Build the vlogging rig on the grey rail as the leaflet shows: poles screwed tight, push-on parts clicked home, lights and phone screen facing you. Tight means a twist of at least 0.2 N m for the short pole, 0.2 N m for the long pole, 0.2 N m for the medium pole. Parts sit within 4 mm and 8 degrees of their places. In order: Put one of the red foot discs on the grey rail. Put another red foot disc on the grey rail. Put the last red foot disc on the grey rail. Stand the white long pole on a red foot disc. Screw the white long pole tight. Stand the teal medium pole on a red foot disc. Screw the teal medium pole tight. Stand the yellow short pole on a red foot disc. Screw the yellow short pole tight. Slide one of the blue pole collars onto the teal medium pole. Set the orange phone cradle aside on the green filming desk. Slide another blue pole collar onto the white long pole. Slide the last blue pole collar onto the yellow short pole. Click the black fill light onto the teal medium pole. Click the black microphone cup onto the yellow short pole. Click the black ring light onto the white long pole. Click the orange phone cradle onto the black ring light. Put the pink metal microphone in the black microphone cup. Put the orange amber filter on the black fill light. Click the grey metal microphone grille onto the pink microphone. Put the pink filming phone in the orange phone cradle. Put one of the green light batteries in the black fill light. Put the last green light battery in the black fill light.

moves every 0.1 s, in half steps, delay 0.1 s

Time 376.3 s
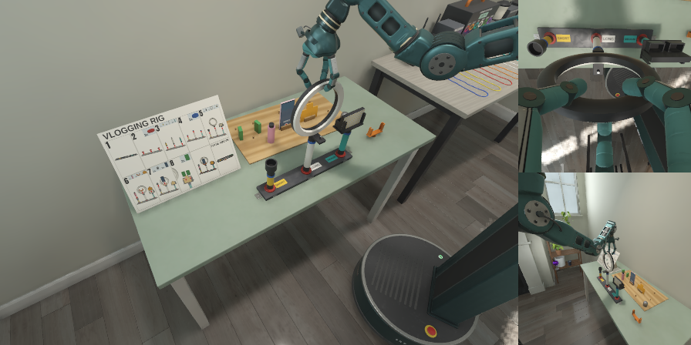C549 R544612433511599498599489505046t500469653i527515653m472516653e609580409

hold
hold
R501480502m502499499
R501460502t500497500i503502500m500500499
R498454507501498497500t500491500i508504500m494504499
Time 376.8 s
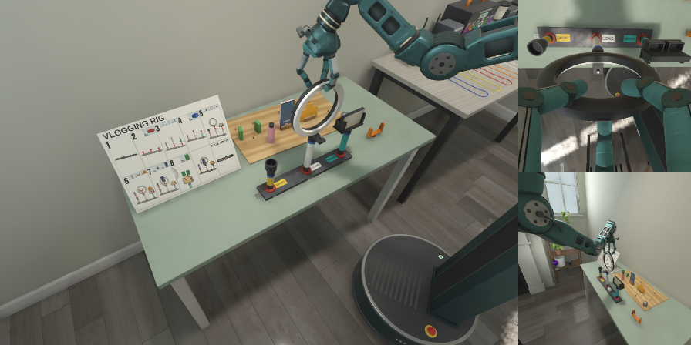C549 R544611433511599498599489505045t500469652i526515653m473516653e609580409

R499462515505492490500t500486500i512507500m488507499
R501474534514482478500t500484500i515509500m484509500
R507490551522470471500t500483500i516509500m484509500
R518514566529460467500t500483500i516509500m484509500
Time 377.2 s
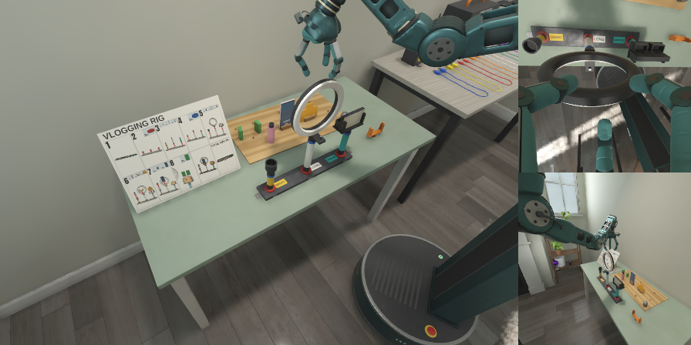C549 R545602439522597506596477514076t500453652i539523653m460523652e602567411

R531540572531452468500t500486500i513507500m487507500
R541556570527448474500
R546564567521448480500
R550568565514446487500
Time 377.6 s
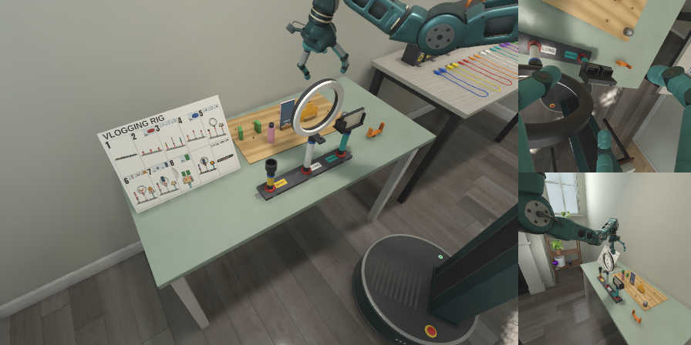C549 R551610453535588533582454535107t500438652i553531653m447531652e603568412

R553570562509444489500
R555568561504440486500
R559566560499434485500
R557560556499430484500
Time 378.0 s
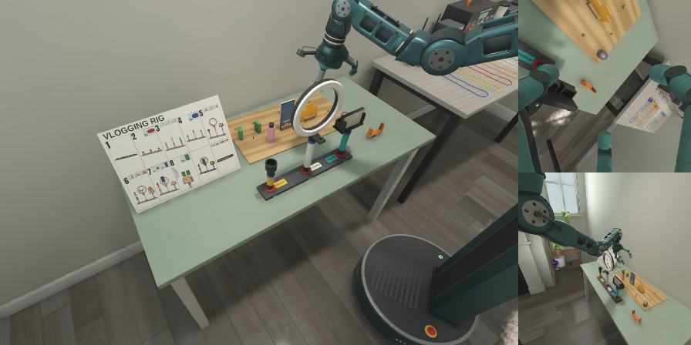C549 R562624467525581553555443562109t500437652i554531653m445532652e613581414

R556554553499428484500
R555548549498428482500
R551546544497428480500
R547542537497428480500
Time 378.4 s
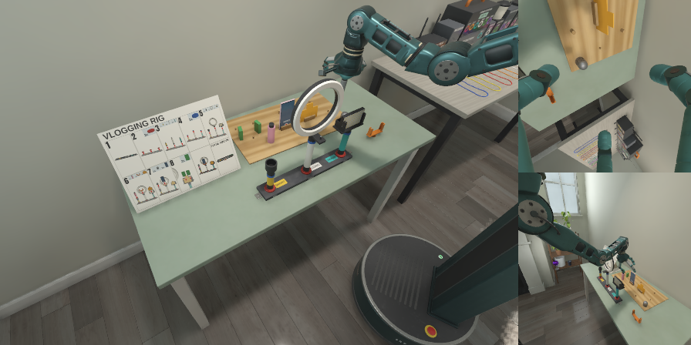C549 R575637479504580559508441580109t500437652i554531653m445532652e624590418

R544540529497428480500
R540538524495428479500
R538538519494428477500
R541538515494428477500
